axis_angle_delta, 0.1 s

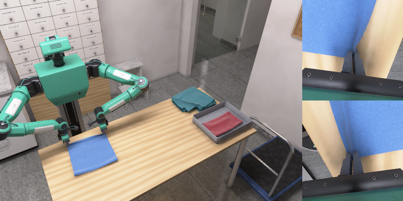R 349 -136 18, 1 0 -100, 99 -12 1, 4. L 382 135 19, 0 1 -100, -99 12 0, 4. Base. Camera 1702 -224 1369, -67 40 -62, 52 85 -1

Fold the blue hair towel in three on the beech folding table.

right position: 0.4 -0.1 1.0; rotation: -0.75 0.46 -0.47 0.1
left position: 0.4 -0.1 1.1; rotation: 0.69 -0.66 0.30 0.1; gripper: 0.4
base: 0.0 0.0 0.0
